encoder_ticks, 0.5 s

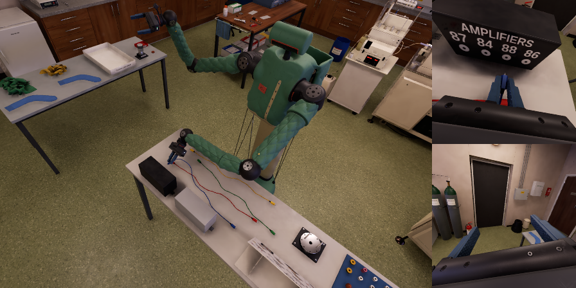R joints 13 61 41 123 -132 71 0, 602 -720 722, 96 -26 -7, -22 -92 33, 110. L joints 65 6 -98 90 -162 86 99, 773 -217 61, 72 7 -69, 10 -100 0, 14. Torso joints 849. Base. Camera 1250 609 1326, -49 -44 -75, -73 67 8
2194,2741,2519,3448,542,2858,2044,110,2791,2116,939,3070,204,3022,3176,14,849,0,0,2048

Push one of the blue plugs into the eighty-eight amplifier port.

2194,2741,2520,3449,542,2859,2044,110,2842,2102,870,3037,256,2980,3229,0,849,0,0,2048
